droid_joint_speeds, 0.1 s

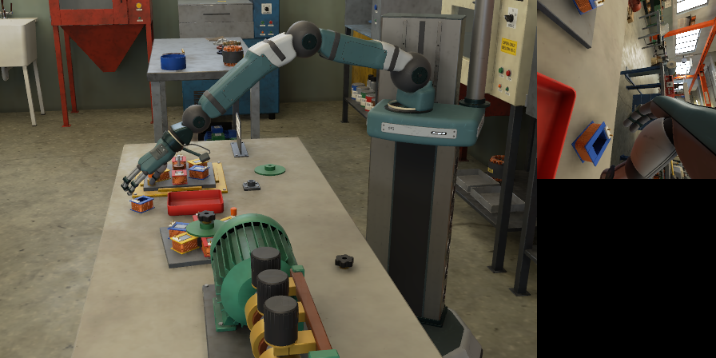R joints 51 66 64 1 -50, 534 -619 70, -14 -57 -81, 97 -24 0, 70, tips 15 4 124, 21 89 125, 4 89 125. Torso joints 635. Base. Camera 1955 343 681, -87 -36 -33, -38 92 -1

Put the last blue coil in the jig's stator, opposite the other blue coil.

[0.00, 0.05, 0.01, -0.07, 0.00, 0.27, 0.000, 0.000, 0.000, 0.000, 0.000, 0.000, 0.000, 0.000, 0.000, 0.001, 0.000, 0.000, 0.00]
